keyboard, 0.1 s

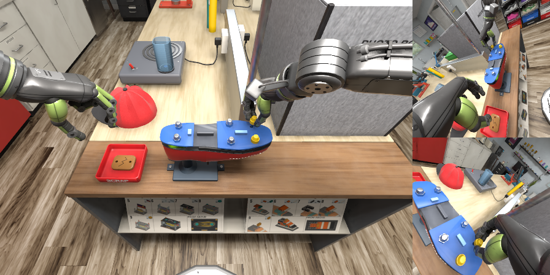R 122 364 369, 0 100 -1, -38 1 92, 14, tips 15 32 124, 24 59 125, 6 61 125, -9 41 61, -21 40 55. L -223 298 276, 3 100 1, -76 3 -64, 44, tips 15 -18 124, 24 -76 126, 6 -77 125, -10 -40 66, -22 -39 59. Base. Head 0 50. Camera 1387, 0 77 64, 100 0 0

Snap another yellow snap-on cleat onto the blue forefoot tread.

R> d1 f3 x14
